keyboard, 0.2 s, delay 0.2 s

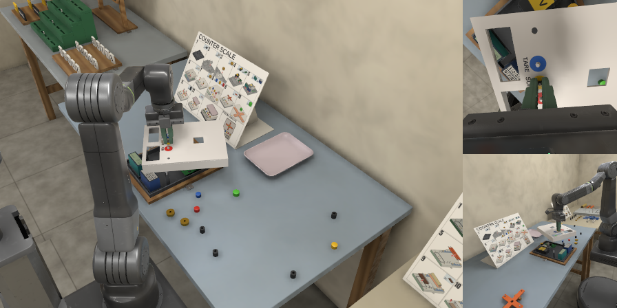R -210 879 1092, 0 100 0, 99 0 11, 6. Base. Camera 1050, -1 65 76, 100 1 0

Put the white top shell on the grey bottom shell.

> a23 f13 w11 q12 x6
